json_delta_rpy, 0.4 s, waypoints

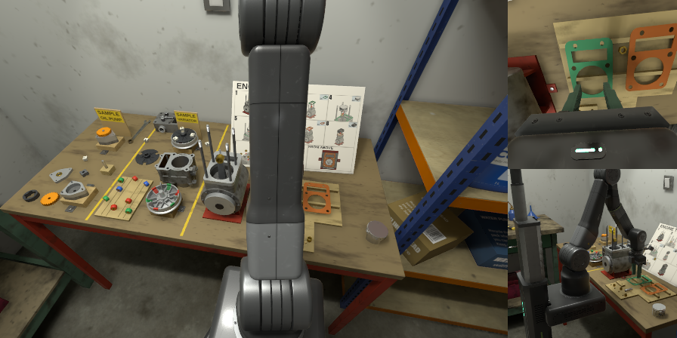R 429 -2 883, 0 0 -100, -2 -100 0, 41. Base. Head 9 46. Camera -89 12 1517, 69 10 -72, 15 -99 0

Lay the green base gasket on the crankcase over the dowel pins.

{"arm": {"position": {"x": 0.0, "y": 0.8, "z": -23.2}}, "base": {"forward": 0.0, "left": -0.1, "turn_left": 0.0}, "head": {"pan": -0.2, "tilt": -0.1}}
